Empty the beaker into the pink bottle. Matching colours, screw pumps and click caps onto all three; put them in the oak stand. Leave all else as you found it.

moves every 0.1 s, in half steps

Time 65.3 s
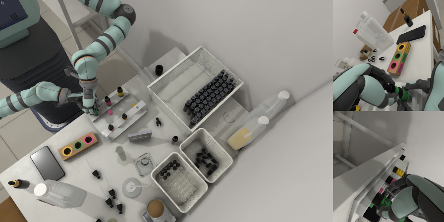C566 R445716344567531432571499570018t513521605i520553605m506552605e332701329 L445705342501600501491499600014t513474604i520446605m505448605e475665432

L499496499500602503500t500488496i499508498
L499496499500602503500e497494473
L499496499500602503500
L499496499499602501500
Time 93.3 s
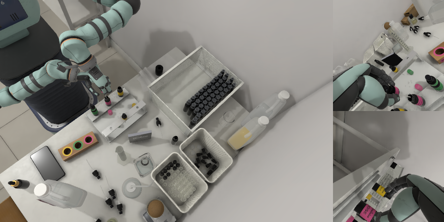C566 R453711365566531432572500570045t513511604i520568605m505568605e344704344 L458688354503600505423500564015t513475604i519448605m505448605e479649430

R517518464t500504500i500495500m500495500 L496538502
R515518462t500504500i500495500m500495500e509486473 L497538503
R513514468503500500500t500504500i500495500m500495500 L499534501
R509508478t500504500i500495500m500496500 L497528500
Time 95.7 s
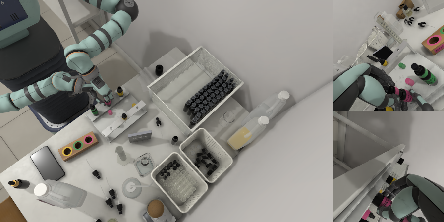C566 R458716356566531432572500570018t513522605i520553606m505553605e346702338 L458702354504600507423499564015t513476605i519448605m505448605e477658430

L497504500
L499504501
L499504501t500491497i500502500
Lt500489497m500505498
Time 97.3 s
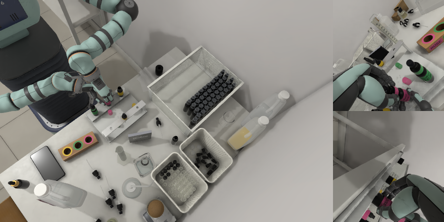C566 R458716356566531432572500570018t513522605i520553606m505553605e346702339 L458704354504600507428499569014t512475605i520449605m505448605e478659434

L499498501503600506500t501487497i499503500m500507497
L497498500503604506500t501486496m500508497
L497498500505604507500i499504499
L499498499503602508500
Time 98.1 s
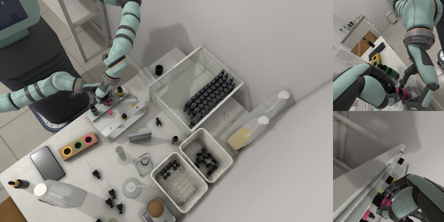C566 R458716356566531432572500570018t513522605i520553606m505553605e346702339 L458704354505600506570492570014t514475605i519449605m505449605e480654438

L496496499505604507500
L496496499506604505500
L497496500506604505500
L497496500506596505500
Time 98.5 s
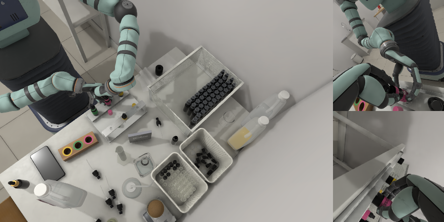C566 R458716356566531432572500570018t513522605i520553606m505553605e346702339 L458704354504600506599495510014t514475605i519449605m505449605e476654421

L497496500503560503500
L497496500503522500500
Lt498488496i500503499m499507497
Lt498490497i500502499m500506497
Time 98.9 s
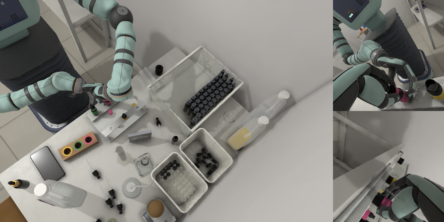C566 R458716356566531432572500570018t513522605i520553606m505553605e346702339 L458704354504600506596498474014t514475605i520448605m505449605e473653414

Lt498493498m500504498
Lt500498500i500501500m500502500
Lt500501500i499500500m500500501
Lt500501500i500499500m500499500
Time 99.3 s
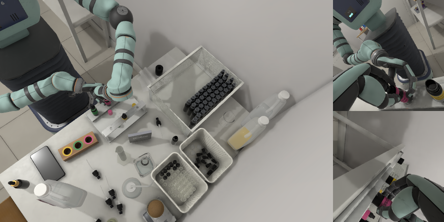C566 R458716356566531432572500570018t513522605i520553606m505553605e346702339 L458704354504600506597498474016t514477605i520448605m505448606e473653414

Lt500501500i500498500m500498500
Lt500502500i500497500m500497500
Lt500505500i500494500m500493500
Lt499505499
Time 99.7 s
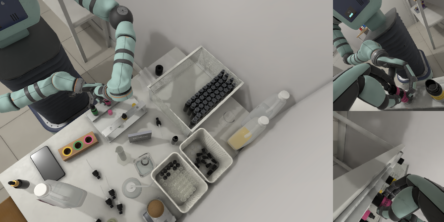C566 R458716356566531432572500570018t513522605i520553606m505553605e346702339 L458704354504600506597498474022t514479605i520444605m505444606e473653414

Lt499503499i500496500
Lt499501500
hold
hold
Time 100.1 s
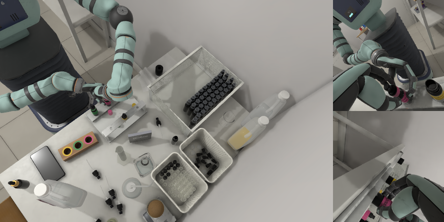C566 R458716356566531432572500570018t513522605i520553606m505553605e346702339 L458704354504600506597498474030t513482605i520440605m505440605e473653414

L497496500499492499500
L497498500497458497500
L497498503497420494500
L497496503495402493500
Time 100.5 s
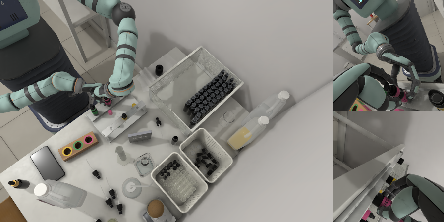C566 R458716356566531432572500570018t513522605i520553606m505553605e346702339 L458704354505600506600496496029t513482605i520440605m505440605e476654422

L499496501494398495500
L499496501494398495500
L497496500494398495500
L497496500493398493500
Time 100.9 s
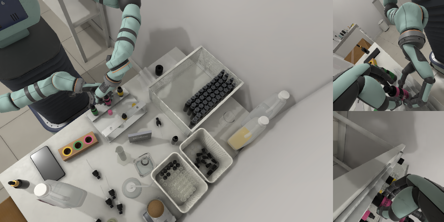C566 R458716356566531432572500570018t513522605i520553606m505553605e346702339 L458704354505600507568492573029t513482605i520440605m505440605e480653439

L497498500494398495500
L496496499494398495500
L496496499495398493500e497512500
L497496500494398492500
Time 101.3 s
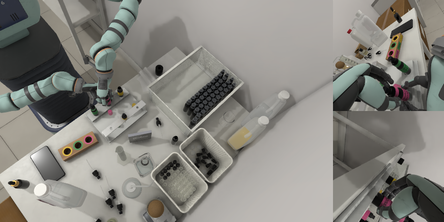C566 R458716356566531432572500570018t513522605i520553606m505553605e346702339 L458704354504600507497493600029t513482605i520440605m505440605e480652444

L499498499493398493500
L499498499495398493500
L499496499495404493500
L499494499497440494500
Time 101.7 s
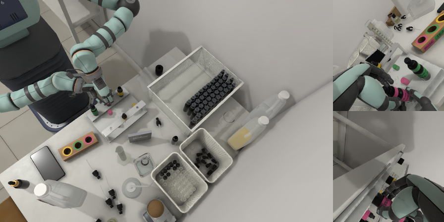C566 R458716356566531432572500570018t513522605i520553606m505553605e346701339 L458704354503600506436497577029t513482605i520440605m505440605e478657433

hold
hold
L497498503501500499500
hold
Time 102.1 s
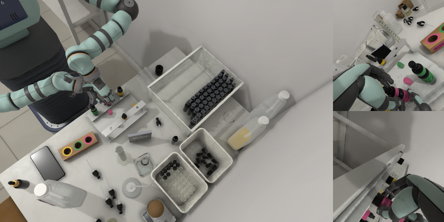C566 R458716356566531432572500570018t513522605i520553606m505553605e346701339 L458704354504600506424499564029t513482605i520440605m505440605e478657431

hold
L497498503494500503500t500496500i500502500m500503500
L499500507488500508500t500493500i500504500m500505500
L499498507m500505500
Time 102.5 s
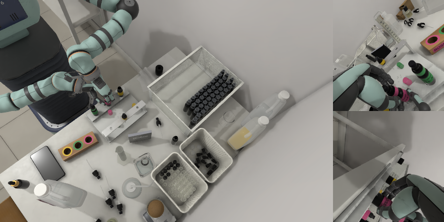C566 R458716356566531432572500570018t513522605i520553606m505553605e346701339 L458704354502600503424500564027t513480605i520441605m505441605e478658434

Lt500494500i500504500m500505500
Lt500495500i500504500m500505500
L499498499t500495500m500501500
L499498499499500501500t500496499i500501500m500502499
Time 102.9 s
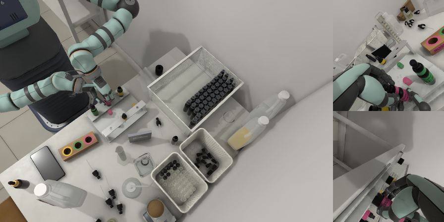C566 R458716356566531432572500570018t513522605i520553606m505553605e346701339 L458704355501600501424500564017t513475605i520445605m505446606e478658435

L499498499499506501500t500491497i500502499m500504498
L500498500500542500500t501487495i499505498m500507497
L499498501501580499500t501486495i499506498
L499496501500598500500i499507498m499507497
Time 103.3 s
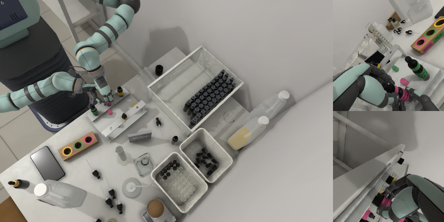C566 R458716356566531432572500570018t513522605i520553606m505553605e346701339 L458705355500600501446499584014t513473604i520446605m506447605e479656441

L499498501501604501500
L497496500500604500500
L499496499499602501500
L499496499499602501500
